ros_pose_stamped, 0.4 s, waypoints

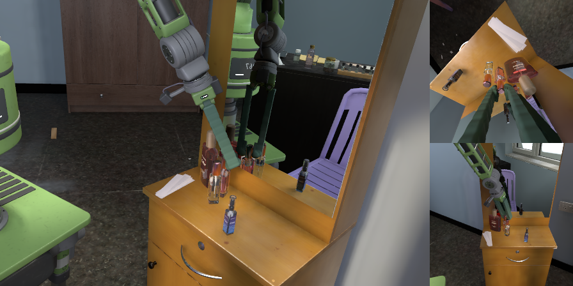R 730 336 862, 33 31 -89, -67 74 1, 16. Camera 1102 -460 1318, -42 80 -43, 86 51 10
pose: {position: {x: 0.7297, y: 0.3362, z: 0.8623}, orientation: {x: -0.351, y: 0.907, z: 0.087, w: 0.217}}
gripper: {position: 0.0164}

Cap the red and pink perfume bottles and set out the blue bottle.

pose: {position: {x: 0.7281, y: 0.3355, z: 0.8447}, orientation: {x: -0.351, y: 0.907, z: 0.087, w: 0.217}}
gripper: {position: 0.0000}
